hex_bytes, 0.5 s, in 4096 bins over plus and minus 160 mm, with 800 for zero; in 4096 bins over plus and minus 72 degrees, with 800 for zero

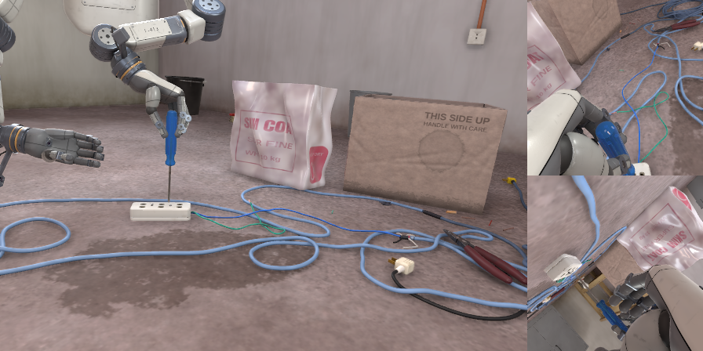R -380 207 788, 83 -3 -56, 54 28 79, 50, tips 15 14 124, 21 79 125, 4 79 125, -12 80 122, -27 82 109. L -189 133 788, 21 94 -28, -89 6 -45, 11, tips 15 -33 124, 21 -59 126, 2 -60 124, -13 -52 122, -28 -55 109. Camera 329, 2 26 96, 100 -7 0

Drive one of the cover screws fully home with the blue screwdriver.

8008008008008008007AF8008008008008008008008008008008008008008008008098008108127FD7E6FEA800800800800800800800800800800800800800800800
